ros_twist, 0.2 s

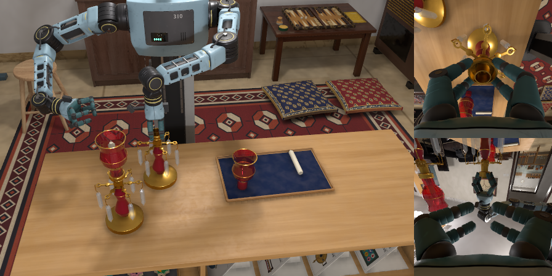R 409 -290 257, 40 92 -1, -92 40 0, 24, tips 19 -20 109, 19 20 109, -19 20 109, -19 -20 109. L 496 -69 223, 0 1 -100, -100 -2 0, 30, tips 20 22 130, 19 -24 131, -19 -23 130, -19 22 130. Base. Camera 1660 -7 1118, -78 8 -62, 10 100 1

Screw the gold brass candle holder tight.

right_twist: {linear: {x: 0.000, y: 0.000, z: 0.000}, angular: {x: 0.00, y: 0.00, z: 0.00}}
right_gripper: {position: 0.023}
right_thumb: {thumb_x: 0.000, thumb_y: 0.000, thumb_z: 0.000}
right_index: {index_x: 0.000, index_y: 0.000, index_z: 0.000}
right_middle: {middle_x: 0.000, middle_y: 0.000, middle_z: 0.000}
right_ring: {ring_x: 0.000, ring_y: 0.000, ring_z: 0.000}
left_twist: {linear: {x: 0.000, y: 0.000, z: 0.000}, angular: {x: 0.00, y: 0.00, z: 0.00}}
left_gripper: {position: 0.015}
left_thumb: {thumb_x: -0.001, thumb_y: -0.028, thumb_z: -0.015}
left_index: {index_x: 0.000, index_y: 0.034, index_z: -0.030}
left_middle: {middle_x: 0.000, middle_y: 0.034, middle_z: -0.025}
left_ring: {ring_x: 0.000, ring_y: -0.038, ring_z: -0.030}
cmd_vel: {linear: {x: 0.000, y: 0.000}, angular: {z: 0.00}}
